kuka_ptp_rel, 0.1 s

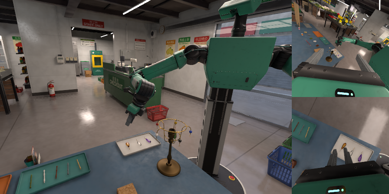R joints 24 63 -31 107 -135 108 121, 488 -523 162, -6 -41 -91, -99 10 2, 22. L joints 58 25 -17 95 -69 88 -20, 592 110 563, -10 -96 -25, -97 3 25, 110. Torso joints 750. Camera 1098 -253 496, -92 -28 -28, -30 95 3

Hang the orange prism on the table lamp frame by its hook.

R: PTP_REL {A1 2.38, A2 -2.02, A3 -2.85, A4 -4.34, A5 1.19, A6 0.62, A7 7.08}
L: PTP_REL {A1 0.17, A2 -0.02, A3 -0.01, A4 -0.05, A5 0.03, A6 0.02, A7 0.11}
SET_torso({t1 -1.4})
